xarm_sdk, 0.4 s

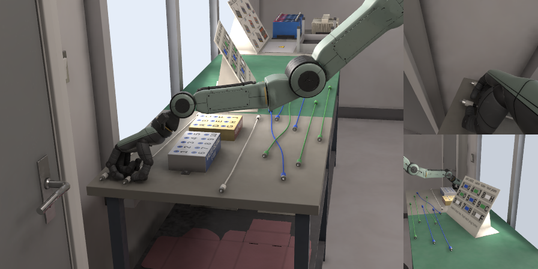R 833 279 -1, 6 49 -87, 99 -11 0, 9, tips 22 36 129, 24 76 131, 8 52 90, -13 48 79. Base. Camera 274 1637 673, 23 -91 -35, -97 -23 -4
arm.set_servo_cartesian([833.1, 278.7, -1.3, 179.8, -29.3, 83.8])
arm.set_gripper_position(64)
arm.move_thumb(22.1, 36.4, 128.8)
arm.move_index(23.7, 76.2, 130.7)
arm.move_middle(8.3, 52.1, 89.6)
arm.move_ring(-13.2, 48.4, 79.3)
base.move(0.0, 0.0, 0.0)

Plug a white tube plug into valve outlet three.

arm.set_servo_cartesian([833.0, 278.7, -3.4, 179.8, -29.3, 83.8])
arm.set_gripper_position(42)
arm.move_thumb(22.2, 39.1, 128.7)
arm.move_index(23.7, 72.7, 130.7)
arm.move_middle(8.3, 52.1, 89.7)
